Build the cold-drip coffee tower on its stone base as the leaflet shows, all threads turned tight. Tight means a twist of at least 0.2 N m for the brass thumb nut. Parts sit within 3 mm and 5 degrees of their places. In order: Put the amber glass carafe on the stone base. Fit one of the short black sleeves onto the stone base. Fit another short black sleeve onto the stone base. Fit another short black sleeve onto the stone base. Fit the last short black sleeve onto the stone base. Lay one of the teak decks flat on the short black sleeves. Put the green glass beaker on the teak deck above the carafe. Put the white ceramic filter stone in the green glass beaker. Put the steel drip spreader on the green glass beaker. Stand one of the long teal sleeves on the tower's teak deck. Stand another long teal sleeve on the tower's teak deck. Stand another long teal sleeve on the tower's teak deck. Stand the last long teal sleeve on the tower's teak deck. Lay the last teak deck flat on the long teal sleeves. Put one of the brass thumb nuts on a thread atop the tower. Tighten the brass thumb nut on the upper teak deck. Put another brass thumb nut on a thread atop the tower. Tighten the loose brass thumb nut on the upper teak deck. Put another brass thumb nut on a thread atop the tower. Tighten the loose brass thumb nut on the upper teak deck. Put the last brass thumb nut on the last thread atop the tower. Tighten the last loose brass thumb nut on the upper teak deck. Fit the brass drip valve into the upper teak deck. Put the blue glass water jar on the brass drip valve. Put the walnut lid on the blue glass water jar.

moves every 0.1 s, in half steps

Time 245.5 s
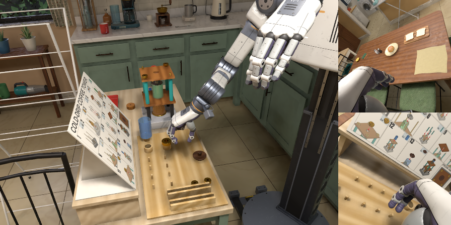C532 R508653444500600503400500502037t515521624i524572626m506573625r490540566l479539559e560616520 L549553371500600500577500564096t515512623i521394624m504394625r487393622l472396602e632527337

R538576414497494499500
R536582422496494500500
R534590430
R527588450496496500500e518510460
R517578469
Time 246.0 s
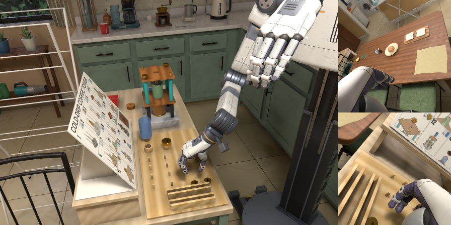C532 R516673426500600501400500498037t515521624i524572626m506573625r490540566l479539559e566621506 L549553371500600500577500564096t515512623i521394624m504394625r487393622l472396602e632527337

R506552487
hold
hold
R500500500
hold
R500504500500498500500
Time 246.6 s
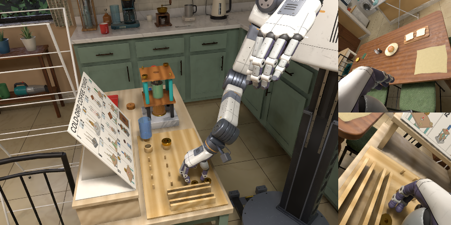C532 R517680424500600500400500497037t515521624i524572626m506573625r490540566l479539559e567621504 L549553371500600500577500564096t515512623i521394624m504394625r487393622l472396602e632527337

R499516503
R499528503t500506500i500494500m500495500
R499534503
R500530500t500506500i500493500m500495500
R500520500t500505500i500493500m500495500
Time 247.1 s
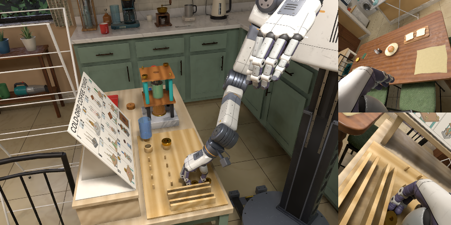C532 R517686424500600500400500496026t515527625i524566626m506568625r490540566l479539559e568622503 L549553371500600500577500564096t515512623i521394624m504394625r487393622l472396602e632527337

Rt500504500i500493500m500495500
Rt500499500i500499499m500495500
Rt500502499i500497499m500499500
Rt501509498i499495499m500498499r500500499l500500499
Rt502515496i499492498m500497498r500500497l500500498
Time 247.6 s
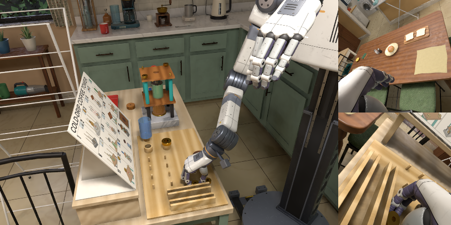C532 R517687424500600500400500496022t515527625i524563626m506564626r490540566l479539559e568622503 L549553371500600500577500564096t515512623i521394624m504394625r487393622l472396602e632527337

Rt502517495i499491497m500494497l501500497
R498478501t502515496r500500497
R498448504500498500500r500500497l501501497
R492414509503494501500e478492526
R487396517504492500500t502515496i498492498r500500497l500500498e470488531
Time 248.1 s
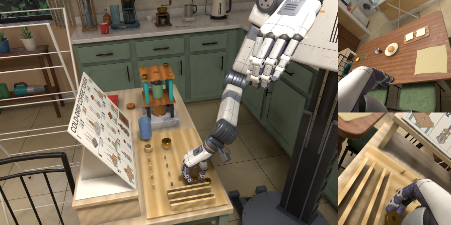C532 R516678425500600501400500495019t515529624i525561625m506564625r490540561l479540555e567621506 L549553371500600500577500564096t515512623i521394624m504394625r487393622l472396602e632528337

R480386525504490500500r500500497l500500498e463484535
R474386536503488501500e461480541
R469390546503486501500e459474549
R464396553503486501500r500501498l500501498e456468553
R463402560502484499500
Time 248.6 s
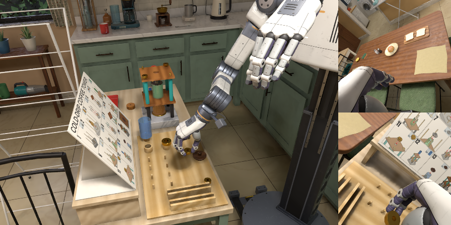C532 R511654433499600503401500486019t515529624i524562626m506564625r490540558l479540553e557616516 L549553371500600500577500564096t515512623i521394624m504394625r487393622l472396602e632527337

R461408569502482499500
R460414576502480499500r499502499l500501499
R459418581503480501500
R460424587503478501500
R462430591502476499500
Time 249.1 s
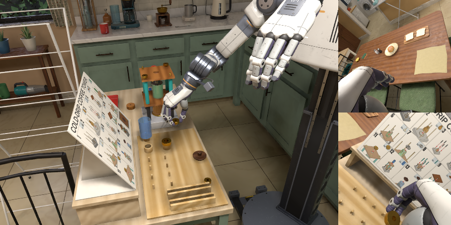C532 R500631453498600505405500469019t515529624i524562626m506564625r490542556l478542551e549603536 L549553371500600500577500564096t515512623i521394624m504394625r487393622l472396602e632528337

R463436597500476500500
R465440601500474500500
R470446605500474500500
R474450607499472498500
R479458609499472498500
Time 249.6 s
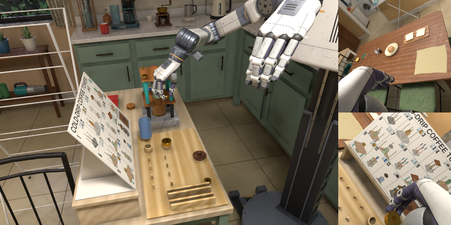C532 R493617477498600504414500448019t515529624i524562626m506564625r490542556l478542551e551580562 L549553371500600500577500564096t515512623i521394624m504394625r487393622l472396602e632528337

R482462614499470498500
R488472620500470500500
R492478622498470501500
R501488622497470499500
R507494625499470498500
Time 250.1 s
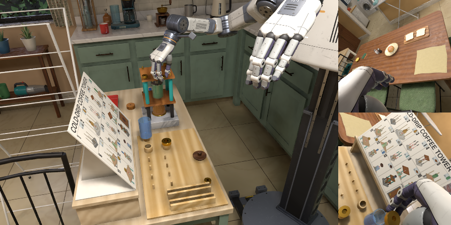C532 R490610506498600502430500429019t515529624i524562626m506564625r490542556l478542551e570579572 L549553371500600500577500564096t515512623i521394624m504394625r487393622l472396602e632528337

R517504622499470498500
R527514619501470497500
R530520600501474497500
R530522580499478498500
R522518550499486498500
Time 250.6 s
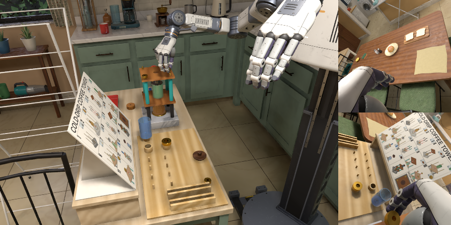C532 R496613532499600500448500415019t515529624i524562626m506564625r490542556l478542551e583582574 L549553371500600500577500564096t515512623i521394624m504394625r487393622l472396602e632528337

hold
hold
hold
R500502500
R501506502
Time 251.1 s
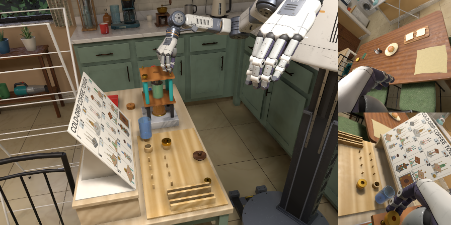C532 R497614535500600500450500413019t515529624i524562626m506564625r490542556l478542551e584582574 L549553371500600500577500564096t515512623i521394624m504394625r487393622l472396602e632527337

R501510502498500501500
R502512499
R502512499
R500510500
R498510501
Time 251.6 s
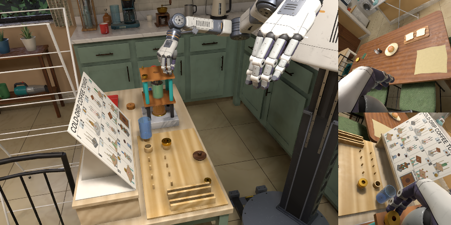C532 R498617535499600499450499413019t515529624i524562626m506564625r490542556l478542551e585583574 L549553371500600500577500564096t515512623i521394624m504394625r487393622l472396602e632527337

R499510498
R500510500
R500506500
R500500500
Rt503515496i498491497r500501500
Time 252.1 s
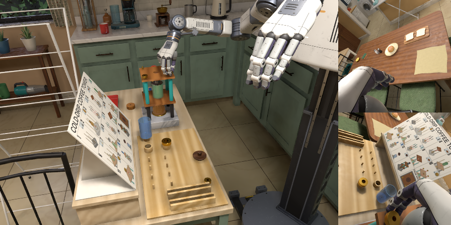C532 R498618535499600499450499413019t515529624i524562626m506564625r490542556l478542551e586584573 L549553371500600500577500564096t515512623i521394624m504394625r487393622l472396602e632527337

hold
hold
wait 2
R499500498502532499500
R499500498502562499500
R500500500502580499500
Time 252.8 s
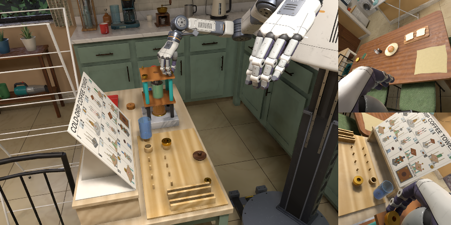C532 R497618535500600500435500424019t515529624i524561626m506564625r490543556l478542551e589585573 L549553371500600500577500564096t515512623i521394624m504394625r487393622l472396602e632527337

R500500500500578500500t502512497i499494498m500496499
R498500501500558500500t501504499i500498499m500498499
R498500501498534501500t500499500i500501500m500501500
R500500500500510500500t500496500i500503500m500503500
R500500500500492500500t501495500i499505500m500505500
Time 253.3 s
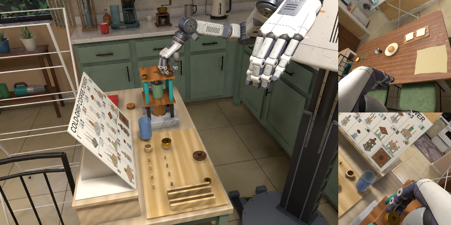C532 R497618535500600500410500457023t514527624i524563626m506566625r490543556l478542551e594588571 L549553371500600500577500564096t515512623i521394624m504394625r487393622l472396602e632527337

R500500500500460500500t501490500i500513500m500510500r500498503l500499503
R498500501500430500500t500493500i500510500m500507500r500499503
R498500501500410500500t500497500r500498507l501498506
R498500501500404500500r500500504l501499503
R500500500500404500500r500500504
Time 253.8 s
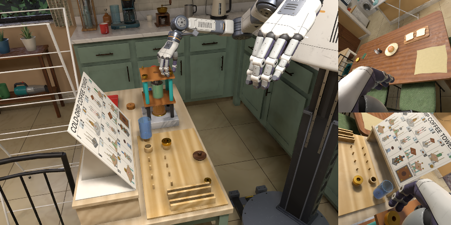C532 R497619535500600501446500416041t515519624i524575626m506575625r490541562l479539556e586582574 L549553371500600500577500564096t515512623i521394624m504394625r487393622l472396602e632527337

R500500500500404500500r500500502l500500502
R500500500500406500500r500500502
R500500500500412500500r500500502
R500500500500440500500i500499500l500500502
Rr500499501
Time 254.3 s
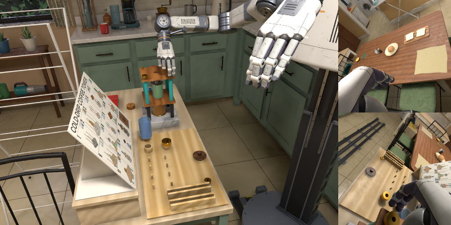C532 R497619535500600500515500401040t515519624i524575626m506575625r490541565l478539558e569575574 L549553371500600500577500564096t515512623i521394624m504394625r487393622l472396602e632527337

hold
hold
Rl501500500
R497498506
R493496516
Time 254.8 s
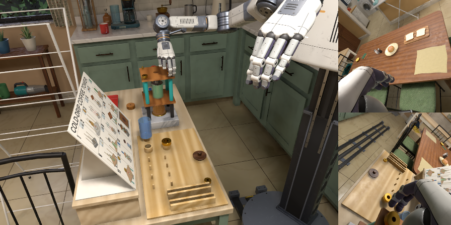C532 R498618535500600500517500402040t515519624i524574626m506575625r490540566l479539559e568575574 L549552371500600500577500564096t515512623i521394624m504394625r487393622l472396602e632527337

R480496521
R458498519
R451500523
R463502535i498495499
R494504545i498492499
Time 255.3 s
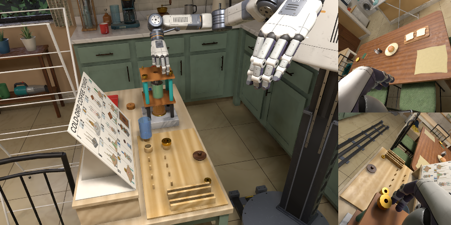C532 R490618540500600500517500401043t515519624i524580626m506575625r490540566l479539559e561572573 L549553371500600500577500564096t515512623i521394624m504394625r487393622l472396602e632527337

R531502547i499492499e530502513
R559502535i500493499
R574500513
R565502485i502501500
R545506465i501503500
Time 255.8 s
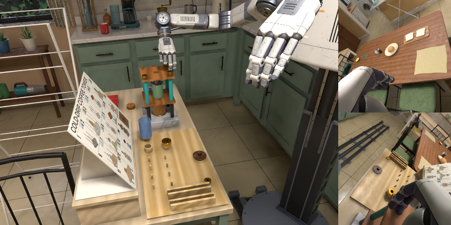C532 R500617546499600500516500401035t515519624i523570625m505567623r490540566l479539559e572575575 L549552372500600500577500564096t515512623i521394624m504394625r487393622l472396602e632527337

R506506455i501504501m501509503
R469506453m501510503
R440504468m500509503
R421502487m499505502
R435502512m498499500
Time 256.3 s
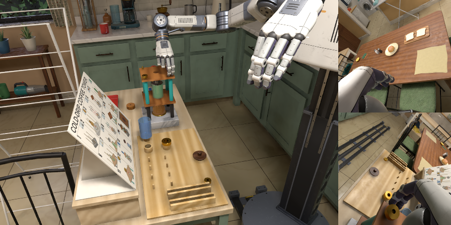C532 R494618538500600500518500402045t515520624i525579626m507579627r490540566l479539559e565574573 L550553371500600500577500564096t515512623i521394624m504394625r487393622l472396602e632527337

R462502534i498495499m499496499
R499500547500500500500i498493499e500490504
R533500546m500496499e530502513
R559500531i501497500
R572502509
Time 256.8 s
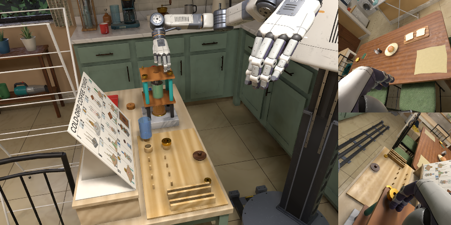C532 R494618547500600500517500401038t515519624i522571625m506574625r490540566l479539559e566573574 L549553371500600500577500564096t515512623i521394624m504394625r487393622l472396602e632528337

R564502486
R545506465i500502500m501507502
R510506453m501510503
R470506452i500502500m501512503
R441504465m501511502
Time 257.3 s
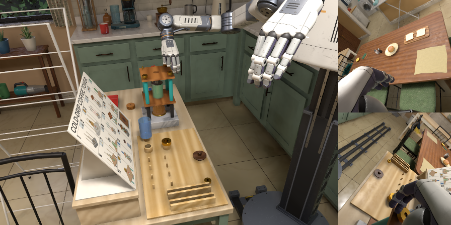C532 R502618541501600500518500402039t515520624i523574625m508574625r490540566l479539559e572576575 L550552371500600500577500564096t515512623i521394624m504394625r487393622l472396602e632528337

R420502486
R434502513m498499500e444470491
R460500535m499496500
R501500546i499494500m499495499
R535500545i500497500
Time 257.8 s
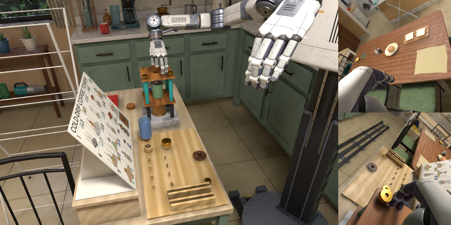C532 R489619543500600500517500402042t515519624i523575625m506577626r490540566l479539559e561571573 L549553371500600500577500564096t515512623i521394624m504394625r487393622l472396602e632527337

R558502529
R571502508m500499500
R563502485
R546506464i500502500
R510506453m502511503e503500501
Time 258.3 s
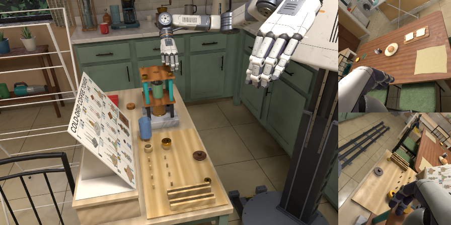C532 R501618546500600499517500401035t515520624i524573625m506566623r490540566l479539559e573576575 L549552371500600500577500564096t515512623i521394624m504394625r487393622l472396602e632528337

R470506452m501512504
R442504467m500511503
R427502489m499506501
R439502514m499499500
R464500534i499495500m499496499
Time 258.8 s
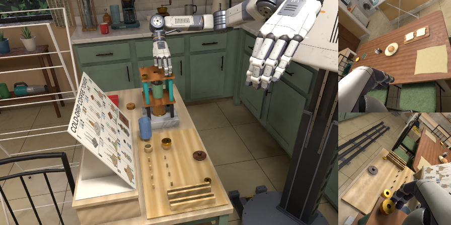C532 R491619539501600500518500402046t515520624i524580626m507580627r490540566l479539559e563573573 L549553370500600500577500564096t515512623i521394624m504394625r487393622l472396602e632527337

R486500540i499492500m499495499
R493500536i500491499
R495502507i501492499m500498499
R498500464i501497499
R500500447i500502500
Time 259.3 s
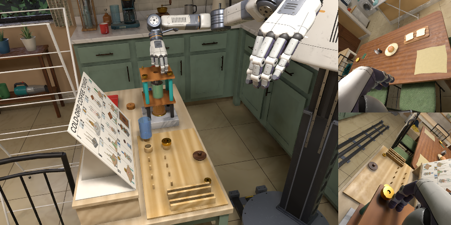C532 R489619544500600500517500401039t515519624i524571625m506575625r490540566l479539559e560572572 L549552371500600500577500564096t515512623i521394624m504394625r487393622l472396602e632527337

R500500463
hold
hold
hold
hold
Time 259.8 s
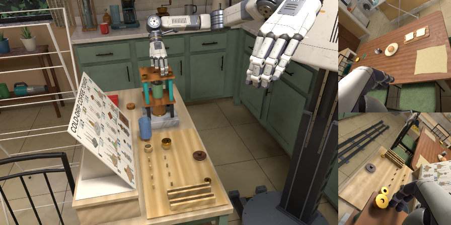C532 R489619538500600500517500402040t515520624i524574625m506575625r490540566l479539559e560572572 L549552371500600500577500564096t515512623i521394624m504394625r487393622l472396602e632527337

Ri500501500
R513500495e513500506
R534500492
R541500495
R525500504
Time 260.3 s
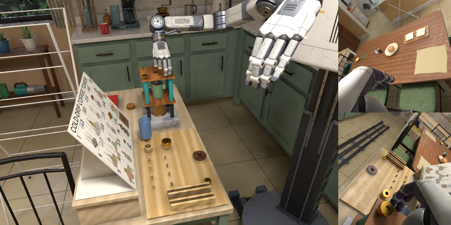C532 R493619537500600500517500402040t515520624i523575625m506575625r490540566l479539559e565574573 L549553371500600500577500564096t515512623i521394624m504394625r487393622l472396602e632528337

R500500512
R477502516i500498500
R469502522i500496500
R475502533i500493500
R485502538i499491500
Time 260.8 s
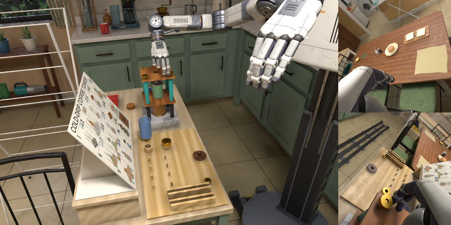C532 R490619540500600500517500401043t515520624i524581626m506575625r490540566l479539559e562572573 L549553370500600500577500564096t515512623i521394624m504394625r487393622l472396602e632528337

R491502537i500489499
R494500510i500490499
R498500469i501496499
R512498445i500502500e505502501
R534500455i500505501
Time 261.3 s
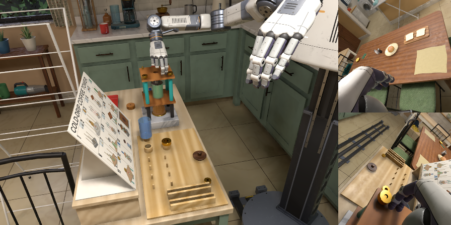C532 R489619539500600500517500402037t515520624i523569625m506575625r490540566l479539559e561572572 L549552371500600500577500564096t515512623i521394624m504394625r487393622l472396602e632528337

R540500482i500506501
R529500502i501506501
R503500514
R478500517i501501500
R469502522
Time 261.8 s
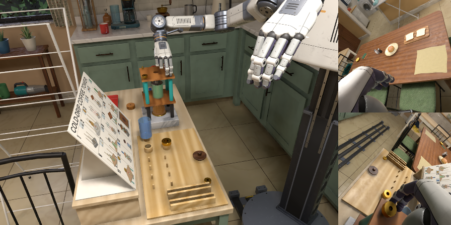C532 R493619538500600500517500402043t515520624i525581626m506575625r490540566l479539559e564573573 L550552371500600500577500564096t515512623i521394624m504394625r487393622l472396602e632527337

R472502532i500494499
R484502537i499491499
R491502537i499489499
R497500511i500489499
R499500470i500493499
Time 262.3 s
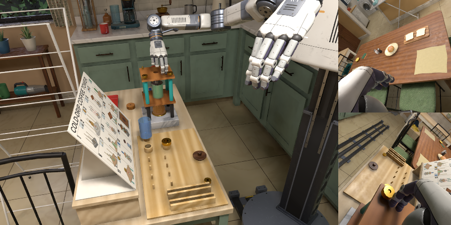C532 R489619545500600500517500401040t515520624i524574625m506575625r490540566l479539559e561572572 L549553371500600500577500564096t515512623i521394624m504394625r487393622l472396602e632528337

R509498444i500500501e505502501
R528500449i500505501
R542500469i500506501
R546500488
R533498497i500501500
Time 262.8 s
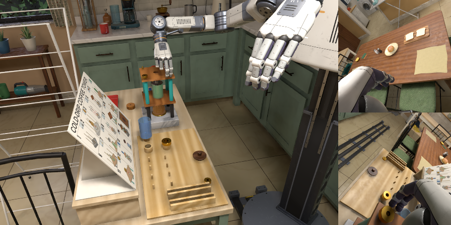C532 R494619535500600501517500402040t515520624i523574625m506575625r490540566l479539559e566574573 L549553371500600500577500564096t515512623i521394624m504394625r487393622l472396602e632528337

R516500500
hold
hold
R499500498t500505500i500495500m500496500
hold
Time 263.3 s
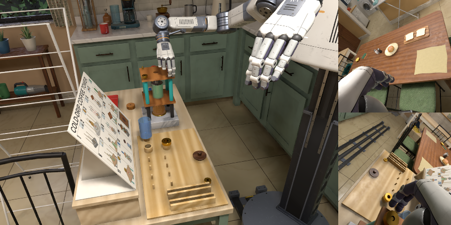C532 R497619535500600500517500402040t515520624i523574625m506574625r490540566l479539559e568575574 L549553371500600500577500564096t515512623i521394624m504394625r487393622l472396602e632528337

Rt500505500i500495500m500496500
Rt500504500i500495500m500496500
Rt500504500i500495500m500496500
Rt500504500i500495500m500496500
Rt500504500i500495500m500496500
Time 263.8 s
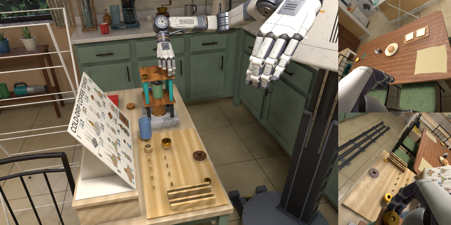C532 R497619535500600500517500402024t515527625i524565626m506567625r490540566l479539559e568575574 L549553371500600500577500564096t515512623i521394624m504394625r487393622l472396602e632528337

Rt500499500i500499500m500496501
Rm500496500
Rt501513496i499493498m500495498r500500499l500500499
Rt502524492i498487496m499491495r500500497l500500497
Rt502523493
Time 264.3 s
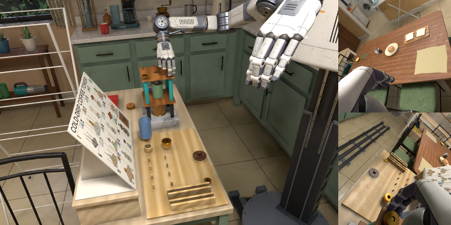C532 R497619535500600500517500402019t515529624i524563625m506564625r490540564l479539557e568575574 L549553371500600500577500564096t515512623i521394624m504394625r487393622l472396602e632528337

Rt502524492i498487496m500490496r500500497l501500497
R500500500m500490496r500500497l501501498
Rl501501498
Rr500500497l500500498
hold
R500500500500504500500r500501497l500500498
